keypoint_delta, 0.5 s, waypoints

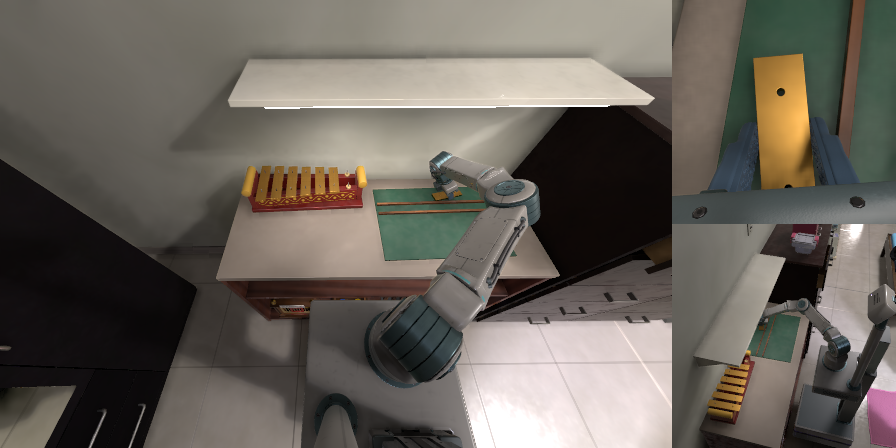R 502 751 685, 49 86 13, 25 0 -97, 39. Base. Camera 776, 0 82 57, 100 0 0

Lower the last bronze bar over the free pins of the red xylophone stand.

R496464499502500493498500512 B500500500
